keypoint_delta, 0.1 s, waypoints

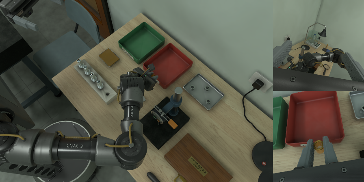R 21 964 510, 48 70 53, 73 1 -68, 20. L -298 507 488, 89 7 -45, -44 -10 -89, 110. Camera 1063, -6 91 41, 100 6 0

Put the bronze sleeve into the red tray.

R523502546509501493498500502 L499500500501500499501500499
